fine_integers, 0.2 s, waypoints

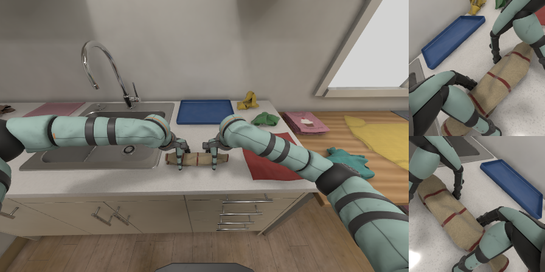R 484 -25 935, -24 17 -96, 96 19 -20, 81, tips 13 -10 103, 18 87 105, 3 88 106. L 482 78 936, -24 -17 -96, -96 19 20, 81, tips 13 9 104, 18 -88 105, 3 -89 106. Base. Head 0 35. Camera 154 0 1364, 73 0 -68, 0 -100 0
48387,-2486,93535,-18286,-21861,340,8060,1260,-989,10337,1815,8686,10503,291,8828,10555,48245,7847,93613,18355,-21741,-278,8060,1266,940,10353,1796,-8779,10471,317,-8866,10556,0,0,0,0,6109

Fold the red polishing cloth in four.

48896,-2461,93681,-18283,-21863,340,8060,1260,-789,10437,1715,8686,10503,391,8728,10555,48753,7774,93764,18350,-21744,-286,8031,1266,840,10353,1796,-8679,10571,317,-8666,10556,10,-5,2,6,6105
